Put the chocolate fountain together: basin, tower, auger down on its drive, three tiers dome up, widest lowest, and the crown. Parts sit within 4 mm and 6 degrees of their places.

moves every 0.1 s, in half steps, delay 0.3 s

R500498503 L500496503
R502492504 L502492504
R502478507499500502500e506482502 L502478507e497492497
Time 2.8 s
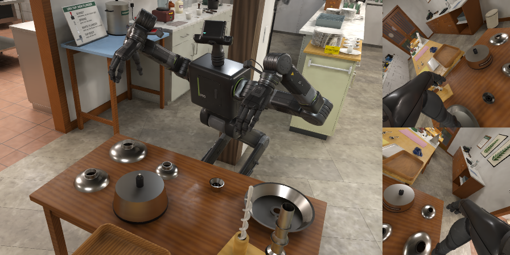C531 R445614539500600500431500428096t515488623i521606624m504606625r487607622l472604602e440602624 L555631480500600500569500572096t515512623i521394624m504394625r487393622l472396602e628633515

R504460508e510466506 L502462507499500502500e495478496
R504444508e516452506 L502446507e494466498
R502440507e520448501 L503440505e488460495
R500442503e520446501 L500440503e487456497
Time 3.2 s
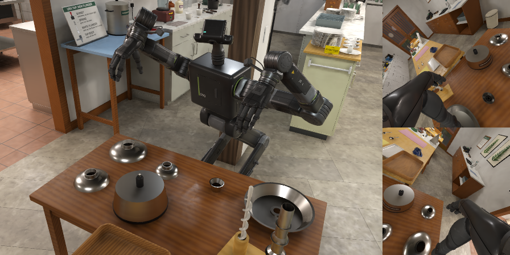C531 R446610539499600500431499428096t515488623i521606624m504606625r487607622l472604602e442598625 L555627480499600500569500572096t515512623i521394624m504394625r487393622l472396602e627631515

R497448500e519450503 L497446500e491456498
R497454500e516454503 L497452500e494460500
R499462502e510460503 L497460503e497464503
R500458503e510456503 L500456503e496464502
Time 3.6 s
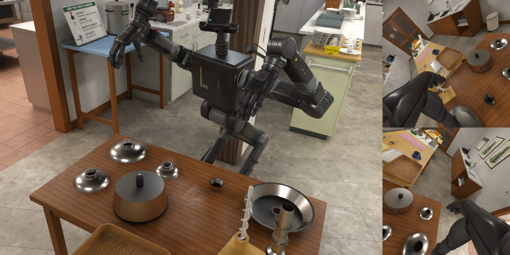C531 R446598540499600500431499428096t515488623i521606624m504606625r487607622l472604602e446587626 L556615480499600500569501572096t515512623i521394624m504394625r487393622l472396602e625622514

R500454503e513452503 L500452503e493462499
R499456502e512454502 L499454502e491464498
R497462500e510458501 L496462502e493466499
R497472500e504464501 L496470502e494474500
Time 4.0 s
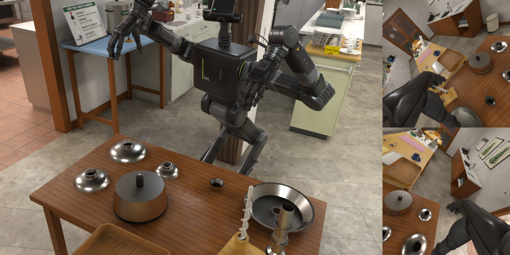C531 R446590539500600500431500428096t515488623i521606624m504606625r487607622l472604602e448578626 L555606480499600500569501572096t515512623i521394624m504394625r487393622l472396602e624614514

R496484502501500498500e502478501 L497482500e491488498
R497494503 Le494500498
L500500503501500498500
R500496503
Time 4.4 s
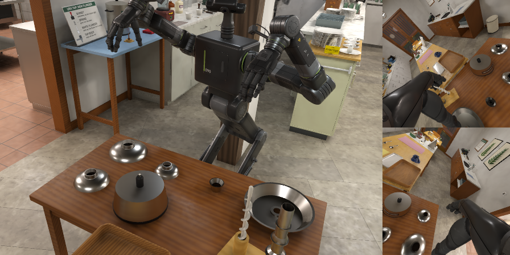C531 R446584539500600500431500428096t515488623i521606624m504606625r487607622l472604602e449571627 L555600480499600500569501572096t515512623i521394624m504394625r487393622l472396602e622609514

hold
hold
B500501500
L499496504 B500508500
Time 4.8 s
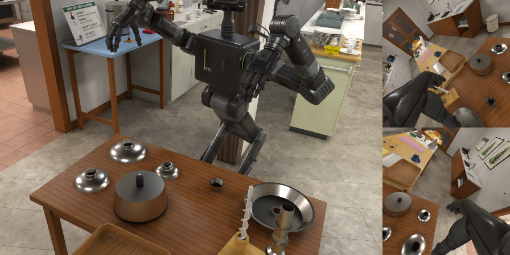C531 R445585539500600501431501428096t515488623i521606624m504606625r487607622l472604602e449571627 L555601480500600501569500572096t515512623i521394624m504394625r487393622l472396602e622609514

B500521500
B500533500
B500542500
B500547500
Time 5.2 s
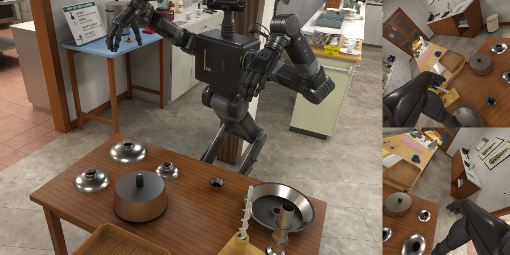C531 R447585537501600500431501428096t515488623i521606624m504606625r487607622l472604602e452571624 L556600478500600500569500572096t515512623i521394624m504394625r487393622l472396602e625609511

B500547500
B500542500
B500533500
B500520500
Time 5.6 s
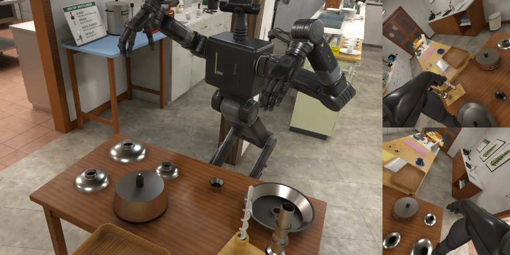C531 R463584522500600501431501428096t515488623i521606624m504606625r487607622l472604602e466571610 L573601463500600501569500572096t515512623i521394624m504394625r487393622l472396602e639609498

hold
hold
hold
hold
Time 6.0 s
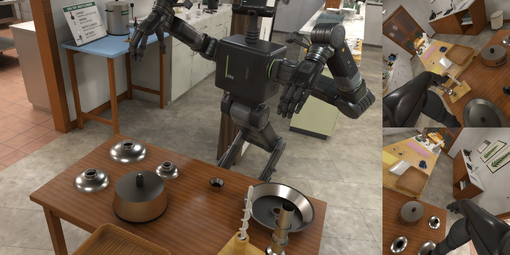C531 R470584515500600501431501428096t515488623i521606624m504606625r487607622l472604602e472571605 L579601456500600501569500572096t515512623i521394624m504394625r487393622l472396602e645609490

hold
hold
hold
hold
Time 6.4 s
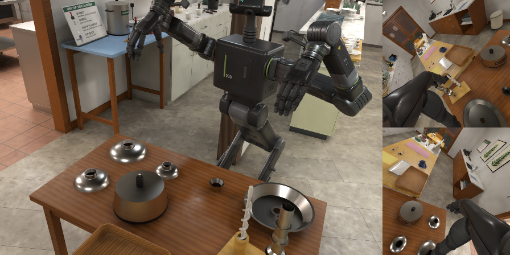C531 R469584516500600500431501428096t515488623i521606624m504606625r487607622l472604602e473571604 L578601457500600500569500572096t515512623i521394624m504394625r487393622l472396602e645609491

hold
hold
hold
hold
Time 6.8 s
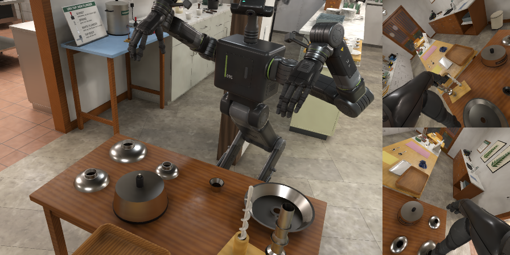C531 R469584516500600501431501428096t515488623i521606624m504606625r487607622l472604602e473571604 L578601457500600501569500572096t515512623i521394624m504394625r487393622l472396602e645609491

Ri499500500m500490500r500497501
Ri497500500m500466493r500476499l501488505
Ri495500500m501446471r501442481l505457504
Ri495500500m502452457r502441455l507438480
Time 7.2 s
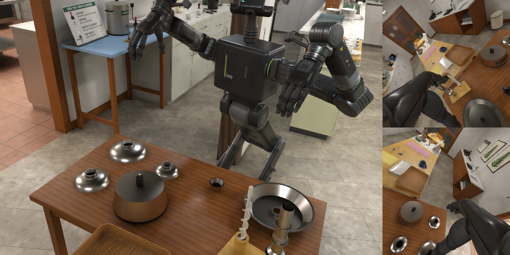C531 R469584516500600501431501428096t515488623i521606624m504604625r487606622l472604602e473571604 L579601457500600501569500572096t515512623i521394624m504394625r487393622l472396602e645609491

Rm501475463r503464451l505452456
Rl503480459
Rm501498493
Rm501500495r500500497l500501492
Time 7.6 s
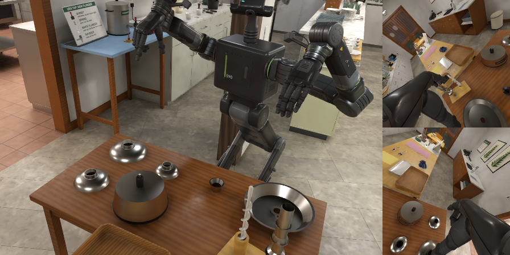C531 R469584516500600501431501428072t515488623i515605624m505545584r490540581l478540584e473571604 L578601457500600501569500572096t515512623i521394624m504394625r487393622l472396602e645609491

R499498504r500500498
Rr500500498
Rr500500498
hold
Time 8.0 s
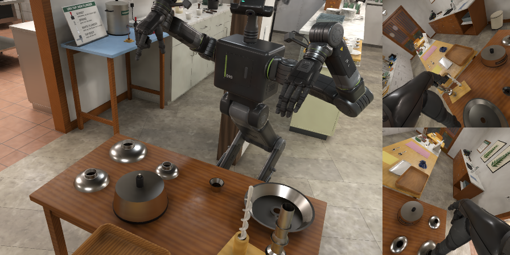C531 R469584516500600501431501428072t515488623i515605624m507544575r490539569l478539560e473571604 L579601457500600501569500572096t515512623i521394624m504394625r487393622l472396602e645609491

hold
Rr500501499
hold
Rr500501499
hold
Rt500501500i500496501 Lt500499500i500501500m500501500r500501500l500501500
R495510503495500496500t500506502i500490502 L504508501503496500500t500494501i500506501m500507500r500507500l500505503
R486528504491502492500t500511501i500490501 L512522495507490501500t500489501i500511501m500512500r500512500l500508504
R474554507484502484500t500513501i500493501 L522542490514482502500t500485501i500514501m500512500r500512500
R465574507478502479500t500507500i500495500 L530558483520476501500t500487500i500512500m500512500r500512500l501507503
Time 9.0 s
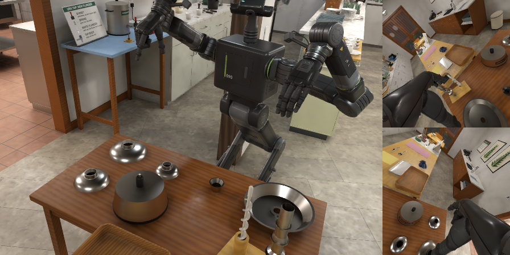C531 R469585516501600500431500428068t515490624i515600625m507544575r490540566l478539560e472571604 L579601457500600501568499573096t515510624i521397625m504396625r488396622l472397603e646609491

R460590508474504475500t500503500 L535570480523472501500t500488500i500511500m500512500r500512500l501507503
R458594506472504474500t500502500i500496500m500500499l500500499 L538572477523470501500t500487500i500511500m500512500r500512500l500511502
R461594506473504472500t499500500i500500499 L541572477523470501500t500487500i500512500m500512500r500512500l500514501
R461594506472504474500t500502500i500497500 L541574477524470502500t500490500i500512500m500512500r500512500l500512500
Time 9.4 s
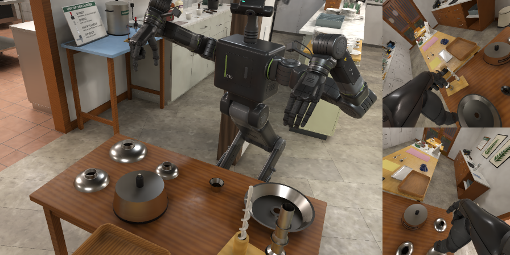C531 R463599516513598486429499429052t515501625i515591626m507544575r490540566l478539560e461583613 L584613454498599514556490582065t515493624i521414626m504413625r488412622l473407608e652612494

R459592505472504474500t500501500i500501500 L539574478524470502500t500491500i500512500m500512500r500512500l500512500
R459594505471502473500l501500500 L539574478523470501500t500491500i500506500m500510500r500510500l500512500
R456598505471504473500 L539574478523470501500t500493500i500506500m500505500r500505500l500505500
R459596505472504474500 L538574480522470502500t500497500m500503500r500503500l500504500
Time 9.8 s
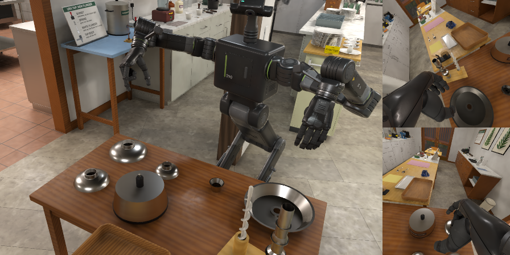C531 R456618516530590467427499431049t515503625i515589625m507544574r490540566l478539559e452601624 L592628449492595530538475589036t515479624i521429626m504428625r488428622l473424609e659614499

R462590505474504475500 L539574478523470504500
R466580506477502478500 L541574479524470502500t500494499i500504499m500503500
R472564505481502482500 L542576478523470501500t500499500i500500499m500501500
R481546505486502488500 L541576479523470501500i500499500
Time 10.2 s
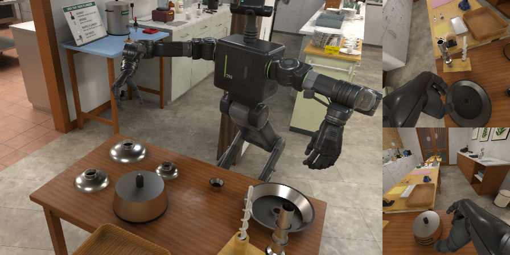C531 R448638515544575450426500433050t515503625i515591625m507544574r490540566l479539559e450618634 L600644445483589543520461590024t515473625i521435626m504434625r488434622l472432609e663614502

R490522502492502494500 L539574478523472501500m500499500
R496508502 L539574478523470501500
L541574479523470501500
L540576481524470502500
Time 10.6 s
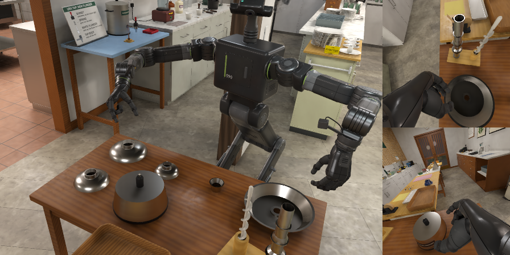C531 R444648515550565443425500434050t515503625i515591625m507544574r490540566l479539559e450626637 L608659440472580553502445584022t515472624i521435625m504435625r488434622l472432609e663616502

L538576482523470501500
L535576483523470501500
L529572488523470501500e466526482
L518572497523472501500
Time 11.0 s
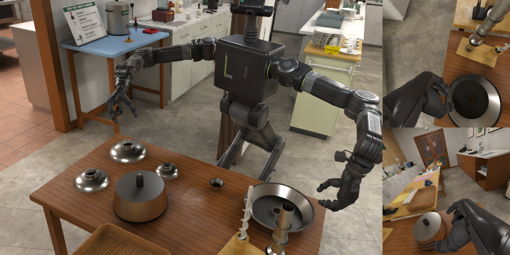C531 R444648515550565443425500434050t515503625i515591625m507544574r490540566l479539559e450627637 L615675436459570559486432572022t515472625i521435625m504435625r488434622l472432609e659621499

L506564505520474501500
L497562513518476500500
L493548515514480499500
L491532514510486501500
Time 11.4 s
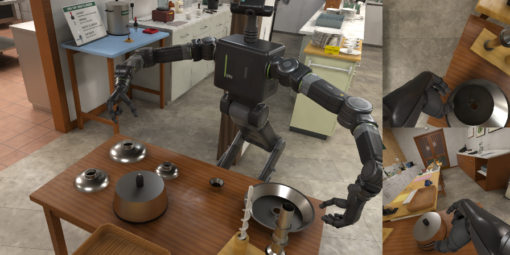C531 R444648515550565443425500434050t515503625i515591625m507544574r490540566l479539559e450626637 L619690434447560560474421556022t515472625i521435625m504435625r488434622l472432609e652627496

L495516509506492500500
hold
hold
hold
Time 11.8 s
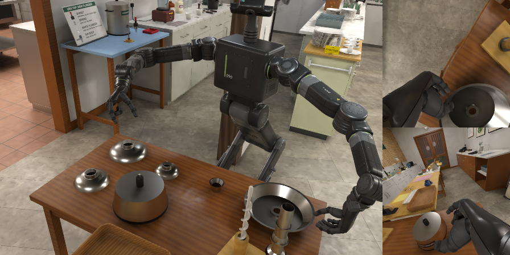C531 R444648515550565443425500434050t515503625i515591625m507544574r490540566l479539559e450627637 L617698436440555558469417546022t515472625i521435625m504435625r488434622l472432609e650630495

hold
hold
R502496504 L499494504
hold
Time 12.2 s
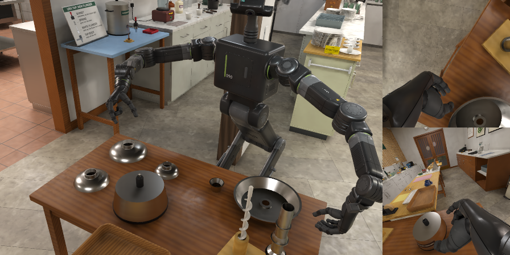C531 R444648515550565443425500434050t515503625i515591625m507544574r490540566l479539559e450626637 L617698436440555559468417546022t515472625i521435625m504435625r488434622l472432609e650630495

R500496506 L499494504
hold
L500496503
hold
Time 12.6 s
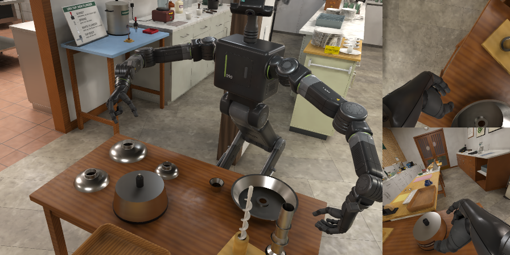C531 R444648516550565443425500434050t515503625i515591625m507544574r490540566l479539559e450626637 L617697436440555558468417546022t515472625i521435625m504435625r488434622l472432609e651630496

L498496506
L486498517
L475498533
L466498544
L462498549500500503500
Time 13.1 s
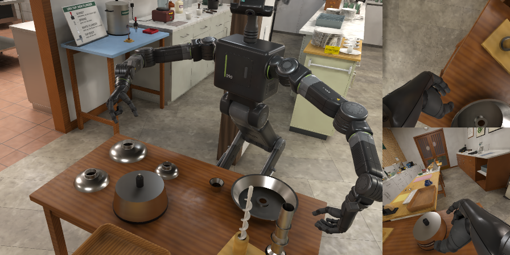C531 R444648516550565443425500434050t515503625i515591625m507544574r490540566l479539559e450626637 L616697438440555559468417546022t515472625i521435625m504435625r488434622l472432609e652630496

L463502547
L465508541
L473518532
L477526525
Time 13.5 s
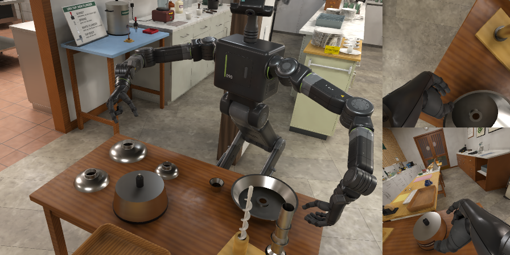C531 R444648516550565443425500434050t515503625i515591625m507544574r490540566l479539559e450626637 L609698446440554559469417546022t515472625i521435625m504435625r488434622l472432609e659626500

L480532520
L482530519
L486526517
L490518512
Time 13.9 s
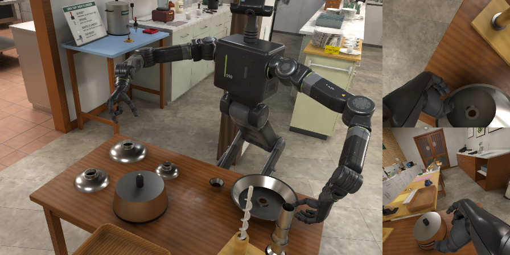C531 R444648516550565443425500434050t515503625i515591625m507544574r490540566l479539559e450626637 L604703452440554559469416546022t515472625i521435625m504435625r488434622l472432609e660627500

L495508506
L499500504
hold
hold
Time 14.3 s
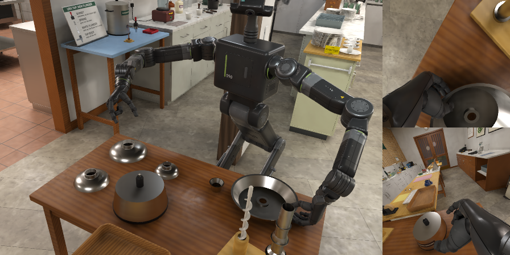C531 R444648516550565443425500434050t515503625i515591625m507544574r490540566l479539559e450626637 L601708454440554559469416546022t515472625i521435625m504436625r488434622l472432609e659628500

Lt500499500i500501500m499500500r500501500
L498504506t500494500i500505500m500504500r500505500l500505500
L494510508i500505500m500504500r500505500
L494508508t500495500i500506500m500504501r500505500l500505500
Lt500495500i500506500m500503501r500505500l500505500
Lt500495500i500506500m500503501r500505500l500505500
